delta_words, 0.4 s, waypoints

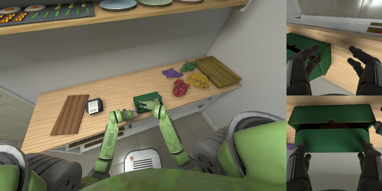R 47 659 397, -19 69 70, -96 2 -28, 126, tips 18 -74 147, 18 75 147, -18 74 147, -18 -74 146. L -88 742 315, 27 87 42, -88 40 -26, 74, tips 18 45 147, 18 -45 147, -18 -45 147, -18 45 146. Base. Camera 1665, 0 82 57, 100 0 0

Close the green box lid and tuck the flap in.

R right 4 down 18 near 6 tipaway 6 cw 1 tipleft 1 close 8t500500499i500496501m500500500r500500500 L left 1 down 6 tipnear 1 tipleft 1 close 1t500500500i500500500m500508500r500500500 B501501500
